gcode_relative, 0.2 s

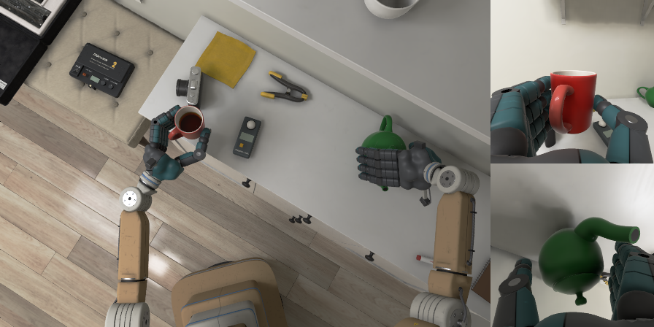R 525 -668 93, 46 19 -87, -8 98 18, 156, tips 0 -96 180, 43 93 184, 14 93 184, -14 93 184, -43 93 184. L 744 -94 196, 64 -76 8, -77 -64 0, 68, tips 0 50 180, 43 -45 184, 14 -45 184, -14 -45 184, -43 -45 184. Camera 439 -185 1289, 14 -3 -99, -24 -97 0

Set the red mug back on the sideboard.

T1 G91 G1 X-11.0 Y2.6 Z28.4 A0.8 B0.4 C-1.1 S156.4
T2 G91 G1 X0.0 Y0.1 Z0.0 A0.0 B0.0 C0.0 S53.7
